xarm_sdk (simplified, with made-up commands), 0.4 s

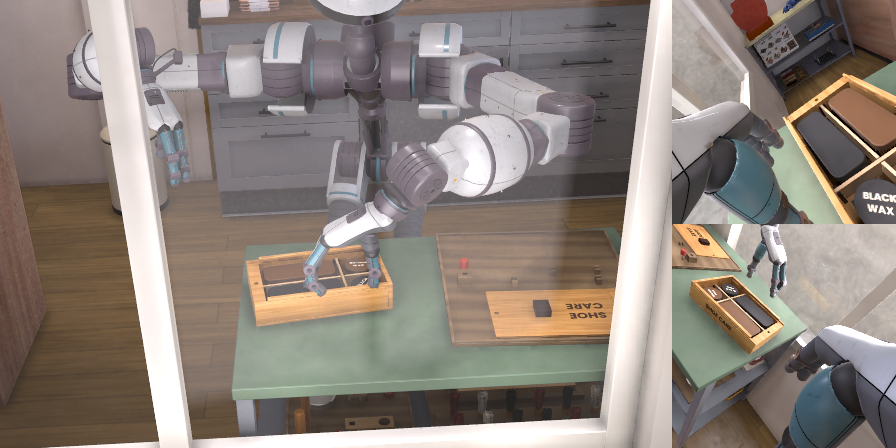R 601 -350 206, -1 0 -100, 82 57 -1, 119, tips 21 -14 152, 30 130 154, 6 130 155. L 866 60 99, 1 -4 -100, -25 97 -4, 89, tips 29 -9 157, 31 -130 153, 6 -108 154. Camera 2318 293 1002, -87 -15 -47, -15 99 -4
right.set_servo_cartesian([601.3, -349.9, 205.7, -179.7, -0.4, 125.0])
right.set_gripper_position(850)
right.move_thumb(21.3, -13.6, 151.9)
right.move_index(29.9, 129.6, 153.6)
right.move_middle(5.8, 130.3, 154.5)
left.set_servo_cartesian([865.8, 59.7, 99.4, -177.6, -0.1, -165.8])
left.set_gripper_position(639)
left.move_thumb(28.9, -9.2, 156.6)
left.move_index(30.8, -129.6, 153.3)
left.move_middle(6.3, -108.3, 154.2)

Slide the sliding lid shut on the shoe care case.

right.move_thumb(21.2, -13.5, 151.9)
right.move_index(30.0, 129.5, 153.6)
right.move_middle(5.7, 130.2, 154.5)
left.set_gripper_position(850)
left.move_thumb(21.9, 13.8, 151.6)
left.move_index(30.1, -129.3, 153.7)
left.move_middle(6.3, -129.4, 154.2)
